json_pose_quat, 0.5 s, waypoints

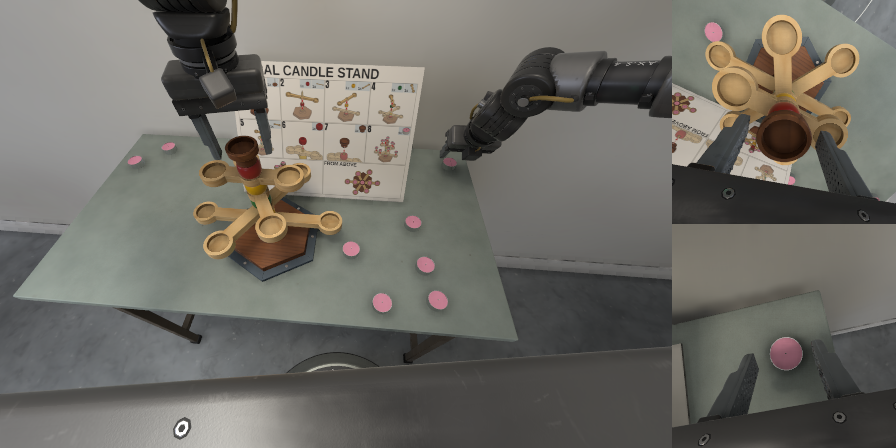R 660 -363 793, 49 -7 -87, -14 -99 0, 55. L 460 122 1001, 0 0 -100, -11 99 0, 68. Base. Head -4 55. Camera 122 -4 1268, 57 -3 -82, -6 -100 0
{"right": {"position": [0.660, -0.363, 0.793], "rotation": [0.017, 0.964, -0.070, 0.257], "gripper": 0.055}, "left": {"position": [0.460, 0.122, 1.001], "rotation": [0.002, 0.054, -0.999, 0.000], "gripper": 0.068}, "base": [0.000, 0.000, 0.000], "head": [-0.061, 0.967]}

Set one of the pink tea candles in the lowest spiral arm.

{"right": {"position": [0.670, -0.364, 0.765]}, "left": {"rotation": [0.002, 0.055, -0.999, 0.000]}, "head": [-0.058, 0.966]}
